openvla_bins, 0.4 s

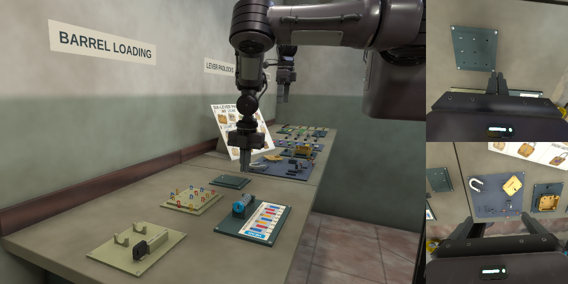R 292 -175 1146, -3 98 19, 43 -16 89, 110. L 104 86 902, -3 98 19, 90 11 -43, 2. Base. Camera 325, 3 -98 -19

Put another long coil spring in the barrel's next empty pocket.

128 128 128 128 128 128 255 124 130 62 129 128 128 0 128 128 128
